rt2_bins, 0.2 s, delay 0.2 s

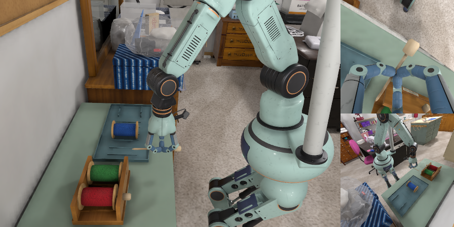R 353 212 89, -2 -1 -100, -17 99 -1, 3, tips 0 -13 132, 7 4 133, -7 4 133. Camera 259 894 659, 9 -85 -52, -99 -13 5

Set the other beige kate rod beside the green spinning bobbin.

0 130 148 115 128 128 128 255 128 128 128 128 128 128 128 128 128
